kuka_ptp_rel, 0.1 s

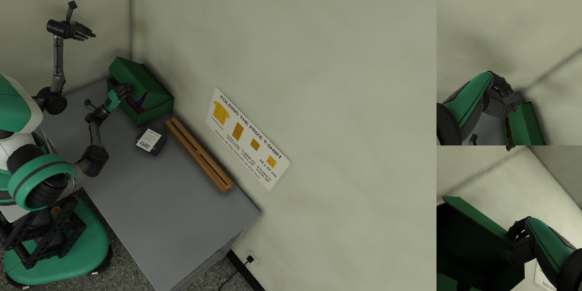R joints 53 -13 -91 43 -71 -83 120, 600 127 196, 99 -7 -11, 12 1 99, 35, tips 15 25 125, 21 74 125, 4 76 125, -12 73 121, -27 70 109. L joints 53 -2 6 115 -30 -115 80, 542 311 434, 75 -22 -63, -6 -96 27, 20, tips 15 -29 124, 21 -64 125, 4 -65 125, -12 -65 121, -28 -68 110. Torso joints 313. Base. Camera -82 -816 1534, 50 27 -82, 70 -69 19

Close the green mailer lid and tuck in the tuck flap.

R: PTP_REL {A1 -0.12, A2 0.54, A3 0.57, A4 1.25, A5 0.99, A6 0.85, A7 -1.16}
R: GRIP(39.5)
R: SET_thumb({thumb_x -0.1, thumb_y -2.9, thumb_z 0.5})
R: SET_index({index_x -0.9, index_y 2.2, index_z 0.3})
R: SET_middle({middle_x 0.0, middle_y 2.6, middle_z 0.6})
R: SET_ring({ring_x 0.1, ring_y 0.6, ring_z 1.4})
R: SET_little({little_x 0.0, little_y 2.1, little_z 0.0})
L: GRIP(20.2)
